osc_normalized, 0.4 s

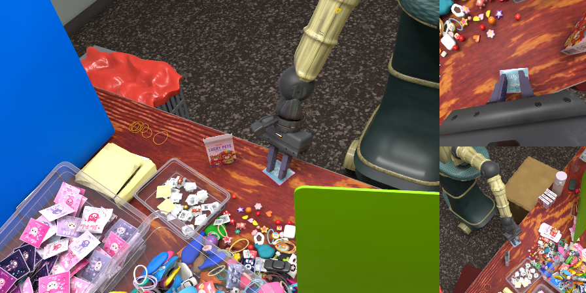R 663 -201 757, 37 -7 -93, -21 -98 -1, 25. Camera 1202 120 1569, -50 -45 -74, -53 84 -15

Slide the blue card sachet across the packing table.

[-0.189, -0.011, 0.000, 0.006, -0.002, -0.333, 0.55]
